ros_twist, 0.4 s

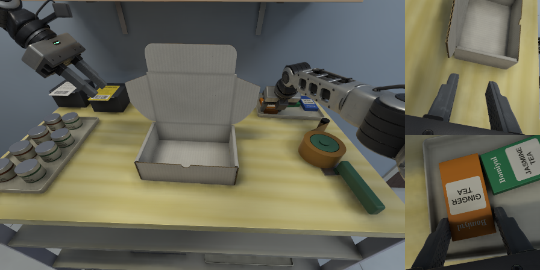R 724 -271 20, 50 -2 -86, -4 -100 0, 55. L 532 260 206, -6 -61 -79, -100 8 1, 36. Base. Head 0 41. Camera 124 0 409, 75 0 -66, 0 -100 0

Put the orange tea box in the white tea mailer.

right_twist: {linear: {x: 0.000, y: 0.000, z: 0.000}, angular: {x: 0.00, y: 0.00, z: 0.00}}
right_gripper: {position: 0.049}
left_twist: {linear: {x: 0.000, y: 0.000, z: 0.000}, angular: {x: 0.00, y: 0.00, z: 0.00}}
left_gripper: {position: 0.036}
cmd_vel: {linear: {x: 0.000, y: 0.000}, angular: {z: 0.000}}
head: {pan: 0.00, tilt: 0.00}
